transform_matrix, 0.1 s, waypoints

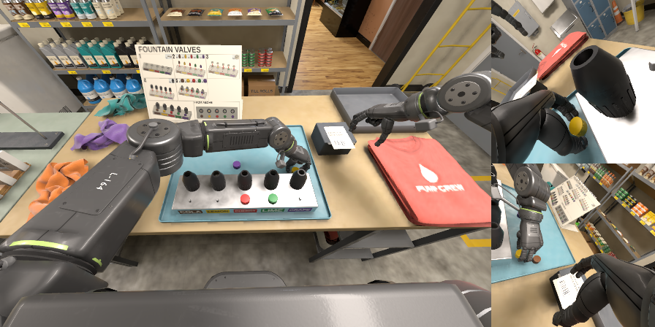R 487 -359 175, 0 0 -100, 83 56 0, 65, tips 12 0 104, 20 78 106, 6 78 105, -8 34 56, -18 33 50. L 475 -190 19, 0 0 -100, -7 100 0, 34, tips 13 -16 104, 20 -63 106, 5 -63 105, -8 -34 55, -18 -33 50. Base. Head -1 53. Camera 128 -4 527, 60 -1 -80, -2 -100 0
right matrix: -0.555 0.832 -0.003 0.487 0.832 0.555 0.001 -0.359 0.003 -0.002 -1.000 0.175; gripper: 0.065; thumb: 0.012 0.000 0.104; index: 0.020 0.078 0.106; middle: 0.006 0.078 0.105; ring: -0.008 0.034 0.056; little: -0.018 0.033 0.050
left matrix: -0.997 -0.071 -0.005 0.475 -0.071 0.998 0.002 -0.190 0.004 0.003 -1.000 0.019; gripper: 0.034; thumb: 0.013 -0.016 0.104; index: 0.020 -0.063 0.106; middle: 0.005 -0.063 0.105; ring: -0.008 -0.034 0.055; little: -0.018 -0.033 0.050
base: 0.000 0.000 0.000
head: -0.024 0.924

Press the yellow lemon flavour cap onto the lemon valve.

right matrix: -0.557 0.831 0.000 0.487 0.831 0.557 0.002 -0.360 0.001 0.001 -1.000 0.175; gripper: 0.066; index: 0.020 0.079 0.105; middle: 0.006 0.079 0.105
left matrix: -0.997 -0.071 -0.004 0.475 -0.071 0.997 0.002 -0.190 0.004 0.002 -1.000 0.019; gripper: 0.022; thumb: 0.013 -0.022 0.104; index: 0.020 -0.055 0.106; middle: 0.005 -0.056 0.105; little: -0.018 -0.033 0.049
head: -0.016 0.921
